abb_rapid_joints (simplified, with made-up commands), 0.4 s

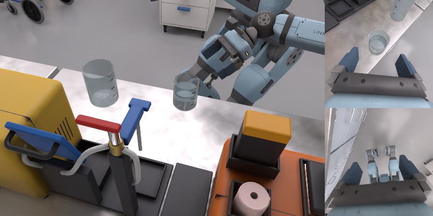R joints 96 22 -83 104 -83 97 -97, 510 -31 1134, 0 0 -100, 0 -100 0, 94. L joints 49 81 -60 142 30 -57 65, 477 338 1049, 81 -14 -58, -17 -99 0, 94. Torso joints 296. Camera 913 823 1520, -32 -61 -73, -88 47 0
T_ROB_R: MoveAbsJ [95.6,21.8,-83.0,104.5,-82.7,97.4,-96.5], v10, fine, tool0;
T_ROB_R: g_MoveTo 94.0;
T_ROB_L: MoveAbsJ [48.8,81.0,-59.8,142.0,29.9,-56.8,65.4], v10, fine, tool0;
T_ROB_L: g_MoveTo 94.0;
Set_torso [296.3];

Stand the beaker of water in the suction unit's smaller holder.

T_ROB_L: MoveAbsJ [46.5,76.4,-61.2,137.1,25.5,-55.7,65.2], v150, fine, tool0;
